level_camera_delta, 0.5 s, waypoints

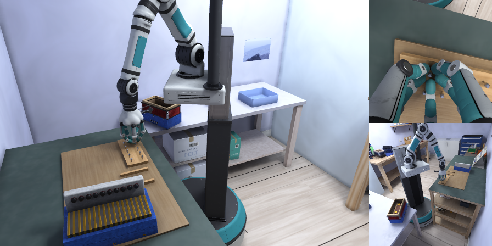R -236 619 1095, 0 100 0, -29 0 -96, 16, tips 0 -16 147, 15 -5 147, 9 13 147, -10 13 147, -15 -5 147. Base. Camera 1510, 0 44 90, 100 1 0

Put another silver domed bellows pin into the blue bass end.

R500502501500500500493t500505500i495501500m497496500r503496500l505502500 B500500500
